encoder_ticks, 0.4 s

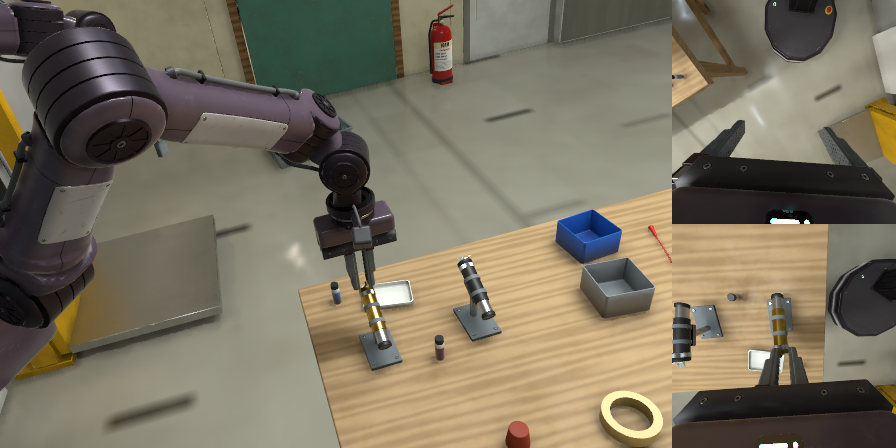R joints 2 140 -31 109 -47 38 76, 339 -534 128, 0 0 -100, -55 83 0, 13. L joints 160 -10 -133 86 -26 71 -158, 437 -82 288, 0 0 -100, 0 100 0, 110. Torso joints 616. Camera -241 -786 677, 74 36 -57, 34 -93 -15
2076,3636,1692,3294,1516,2480,2911,13,3864,1935,534,3025,1747,2857,250,110,616

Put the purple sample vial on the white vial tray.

2081,3564,1685,3171,1406,2485,2806,30,3862,1932,533,3022,1747,2858,250,110,616
